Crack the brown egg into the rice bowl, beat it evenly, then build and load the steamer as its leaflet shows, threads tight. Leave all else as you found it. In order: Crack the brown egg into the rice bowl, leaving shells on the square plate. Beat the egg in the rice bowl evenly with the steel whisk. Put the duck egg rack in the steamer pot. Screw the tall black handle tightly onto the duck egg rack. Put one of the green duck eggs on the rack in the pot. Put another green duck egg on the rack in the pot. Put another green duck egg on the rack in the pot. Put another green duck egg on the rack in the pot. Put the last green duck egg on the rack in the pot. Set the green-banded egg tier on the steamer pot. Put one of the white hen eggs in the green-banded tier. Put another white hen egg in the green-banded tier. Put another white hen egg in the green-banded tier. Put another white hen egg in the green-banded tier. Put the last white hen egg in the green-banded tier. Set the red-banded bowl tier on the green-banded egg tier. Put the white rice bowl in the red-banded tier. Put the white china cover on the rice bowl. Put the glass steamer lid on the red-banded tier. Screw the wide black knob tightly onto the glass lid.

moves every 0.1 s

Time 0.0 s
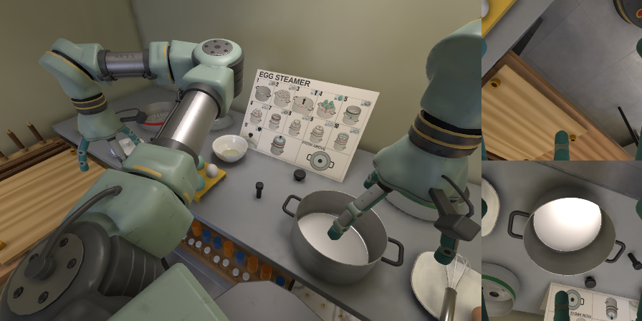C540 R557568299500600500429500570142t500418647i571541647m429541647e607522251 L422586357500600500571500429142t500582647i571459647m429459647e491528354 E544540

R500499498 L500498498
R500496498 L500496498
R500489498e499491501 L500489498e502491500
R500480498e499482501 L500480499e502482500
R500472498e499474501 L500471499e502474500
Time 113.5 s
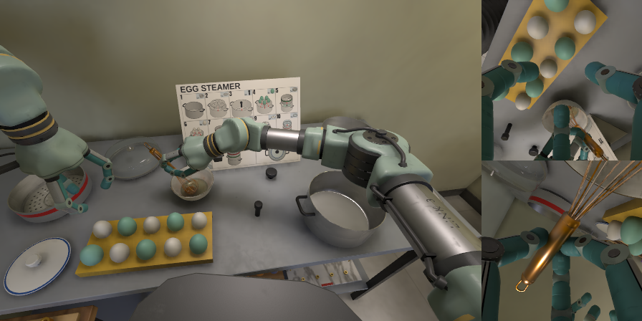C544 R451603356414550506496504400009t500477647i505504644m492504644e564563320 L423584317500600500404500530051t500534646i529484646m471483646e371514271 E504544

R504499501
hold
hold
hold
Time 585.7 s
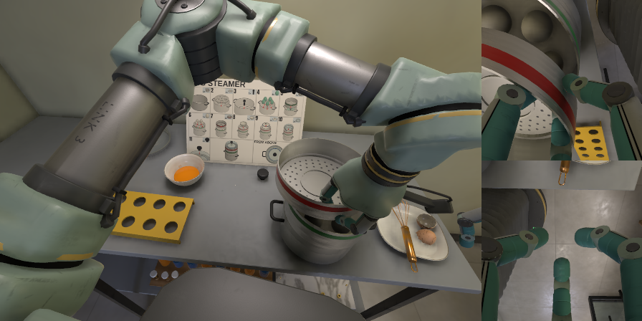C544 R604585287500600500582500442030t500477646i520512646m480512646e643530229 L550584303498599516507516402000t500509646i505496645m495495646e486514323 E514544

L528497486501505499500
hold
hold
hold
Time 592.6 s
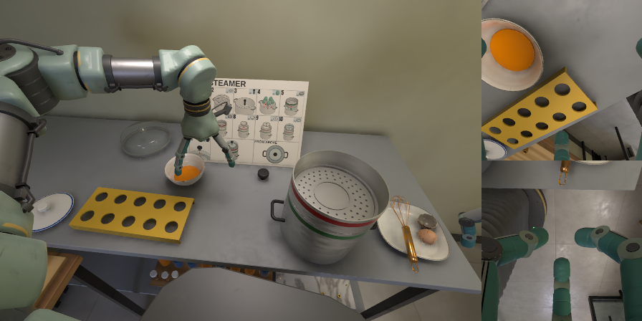C544 R605584287500600500582500442030t500477646i520512646m480512646e644530229 L474599361497600502597503474142t500582646i571459646m429459646e414531329 E514544

L450529534499478498500
L451528533499479498500
L456525530500482498500
L466519523500486498500
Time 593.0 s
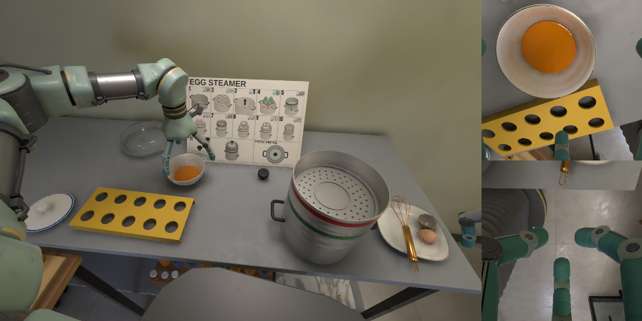C544 R605584287500600500582500442030t500477646i520512646m480512646e644530229 L458609372499600500600501499142t500582646i571459646m429459646e406539326 E514544

L480510512501491499500
L492503504
hold
hold
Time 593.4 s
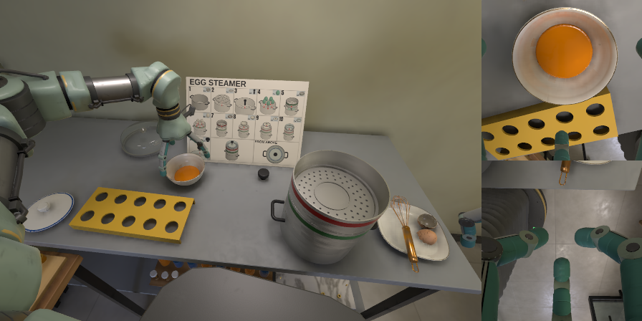C544 R605584287500600500582500442030t500477646i520512646m480512646e644530229 L455611374500600500600500505142t500582646i571459646m429459646e404541326 E514544

hold
hold
L501499499
hold
hold
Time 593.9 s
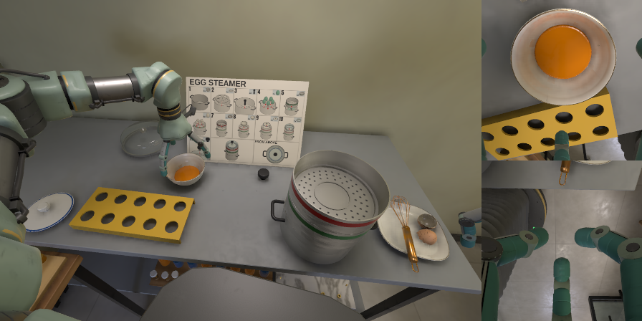C544 R605584287500600500582500442030t500477646i520512646m480512646e644530229 L455611374500600500600500504142t500582646i571459646m429459646e404541326 E514544

hold
L500510498
L501521497
L501529497
L501528498
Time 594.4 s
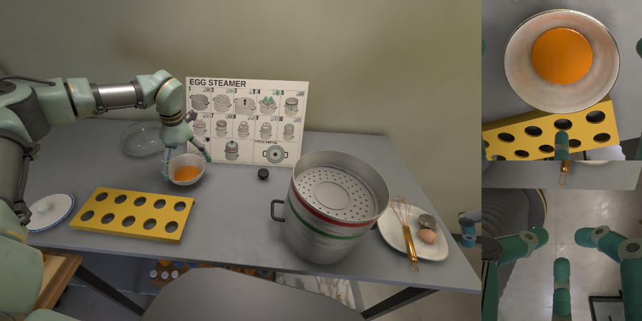C544 R605584287500600500582500442030t500477646i520512646m480512646e644530229 L455615374500600500600500504142t500582646i571459646m429459646e405544326 E514544

L500524498
L499518498
L499510498
hold
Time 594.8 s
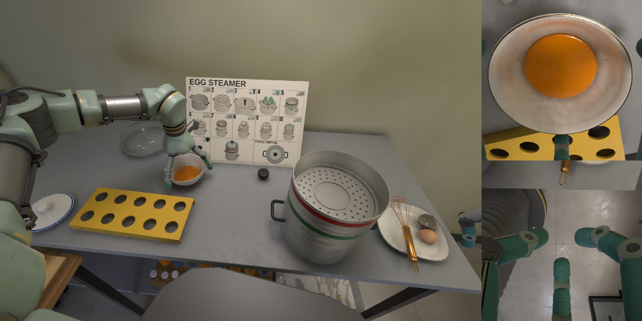C544 R605584287500600500582500442030t500477646i520512646m480512646e644530229 L456624374500600500600500504142t500582646i571459646m429459646e405548327 E514544

hold
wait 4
L499498500
hold
hold
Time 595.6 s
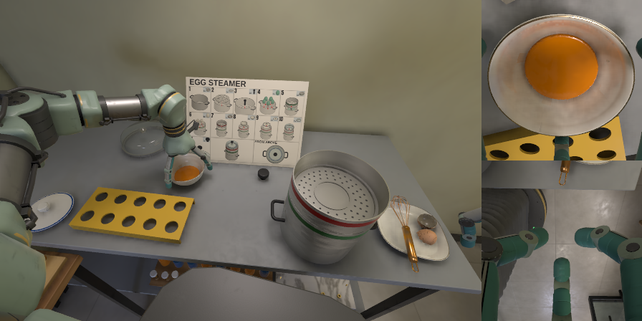C544 R605584287500600500582500442030t500477646i520512646m480512646e644530229 L455624374500600500600500504142t500582646i571459646m429459646e405548327 E514544

L499499499
hold
hold
Lt500494500i495503500m505503500
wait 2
Lt500497500i496502500m504502500
Lt500497500i496503500m504502500
Li496503500m504503500
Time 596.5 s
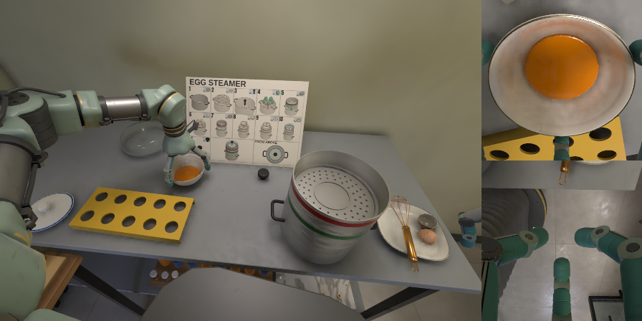C544 R605584287500600500582500442030t500477646i520512646m480512646e644530229 L455625374500600500600500504131t500574647i564463647m436463647e405548327 E514544

Lt500497500i496502500m504502500
Lt500497500i500499500m504502500
Lt500498500m499500500
Lt500497502i492505502m507504502
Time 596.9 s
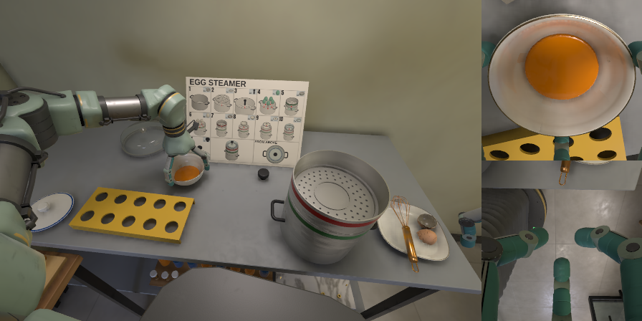C544 R605584287500600500582500442030t500477646i520512646m480512646e644530229 L455625374500600500600500504127t500572646i563464646m439465646e405548327 E514544

Lt500491502i484509502m514509502
Lt500486502i479512502m521512502
Li481511502
Lt500486502i483510502
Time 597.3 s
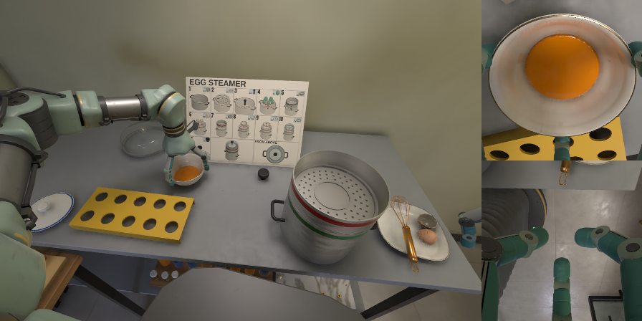C544 R605584287500600500582500442030t500477646i520512646m480512646e644530229 L455625374500600500600500504122t500571647i559466647m441466647e405548327 E514544

hold
Lm518511502
hold
hold
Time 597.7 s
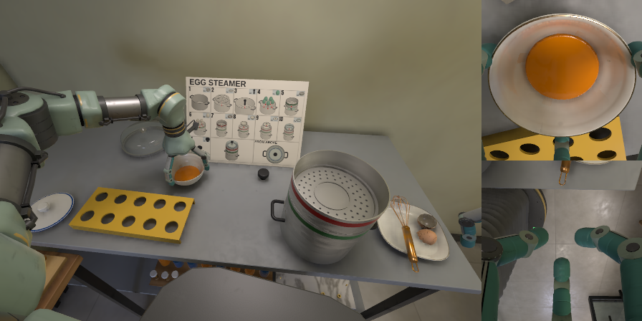C544 R605584287500600500582500442030t500477646i520512646m480512646e644530229 L455625374500600500600500504123t500571647i559466647m441466647e405548327 E514544

hold
hold
hold
hold
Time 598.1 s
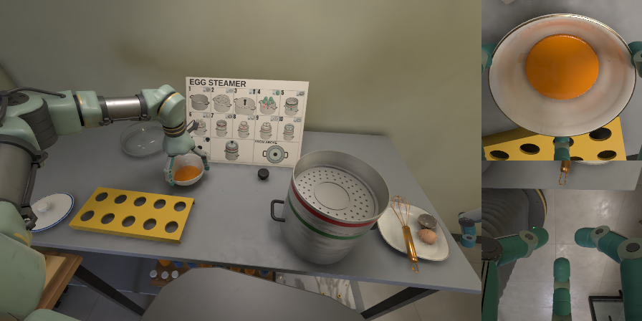C544 R605584287500600500582500442030t500477646i520512646m480512646e644530229 L455625374500600500600500504123t500571647i559466647m441466647e405548327 E514544

L500487498
L502475497m517512502
L510466494
L518465490
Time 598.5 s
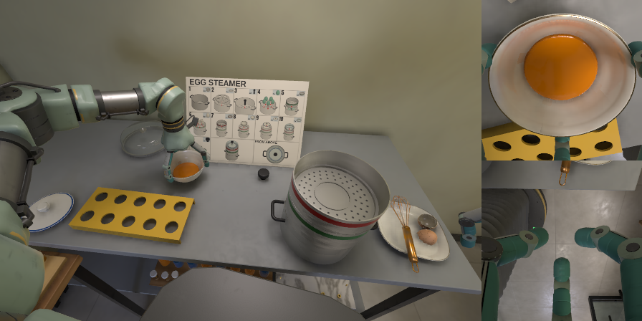C544 R605584287500600500582500442030t500477646i520512646m480512646e644530229 L456620373500600500600500504123t500572647i559466647m441466647e405545326 E514544

L526468486
L530469485
L531472484
L532472484
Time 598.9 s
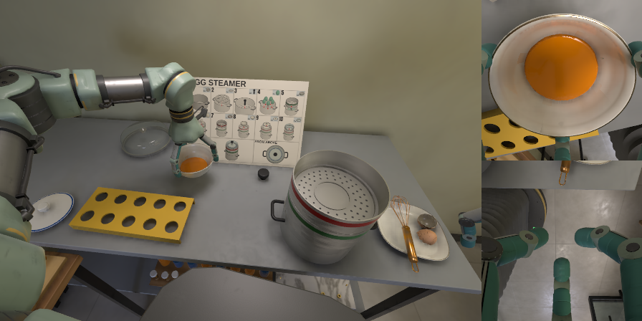C544 R605584287500600500582500442030t500477646i520512646m480512646e644530229 L466608369500600500600500504123t500572647i559466647m440467647e408539328 E514544

L531472483
L531472483i484511502m517512502
L531472483
L531472484
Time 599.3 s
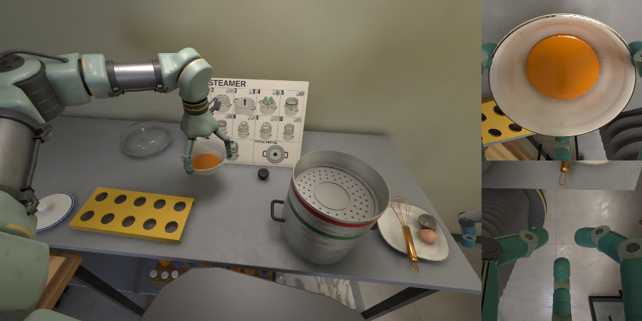C544 R605584287500600500582500442030t500477646i520512646m480512646e644530229 L476601364500600500600500504123t500572647i559466647m440467647e414534330 E514544

L531472484
L530472484
L530473483
L531472484
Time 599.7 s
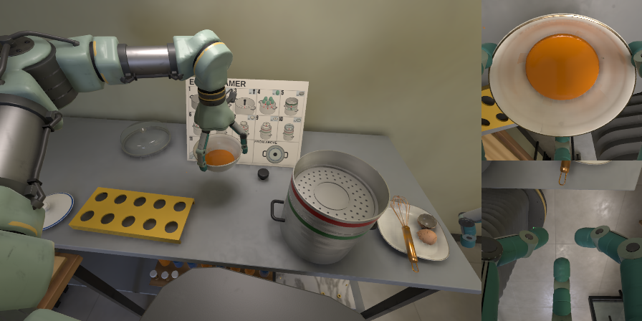C544 R605584287500600500582500442030t500477646i520512646m480512646e644530229 L488590358500600500600500504123t500572647i559466647m440467647e422529331 E514544

L531473484
L531472484
L530472484
L530472483
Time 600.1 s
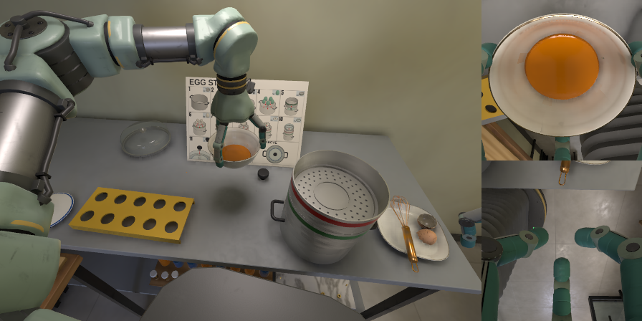C544 R605584287500600500582500442030t500477646i520512646m480512646e644530229 L498582353500600500600500504123t500572647i559466647m440467647e431523332 E514544

L530473483
L530473483t499486502i484512502m517513502
L531473484
L531475483
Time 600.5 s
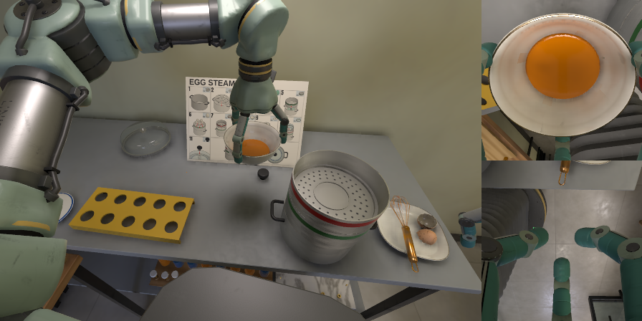C544 R605584287500600500582500442030t500477646i520512646m480512646e644530229 L510572347500600500600500504123t500572647i559466647m440467647e441517332 E514544

L533478483
L534482482
L536486481
L536490480
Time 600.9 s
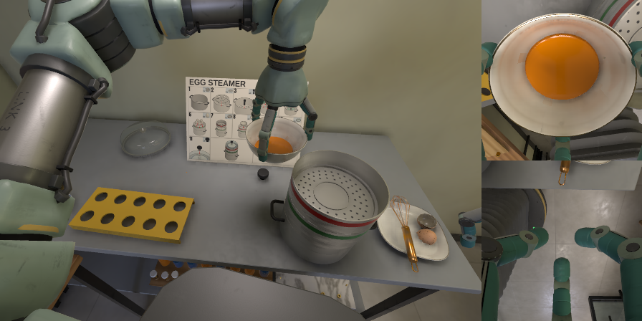C544 R605584287500600500582500442030t500477646i520512646m480512646e643530229 L522566341500600500600500504123t500572647i559467647m441467647e452513330 E514544

L537494480e538501497
L537496480
L537498480
L537497480t499486502m516513502
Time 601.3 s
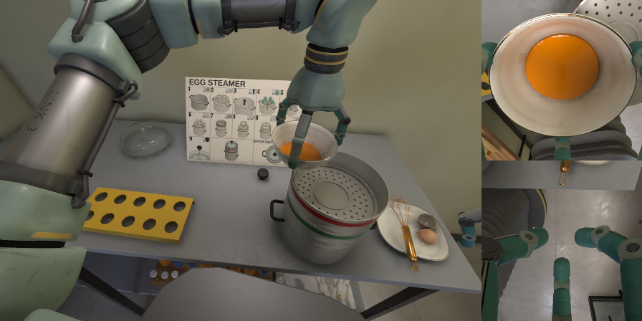C544 R605584287500600500582500442030t500477646i520512646m480512646e643530229 L536565334500600500600500504123t500572647i559467647m441467647e465512329 E514544

L537498480
L537497480
L536497481
L532497482
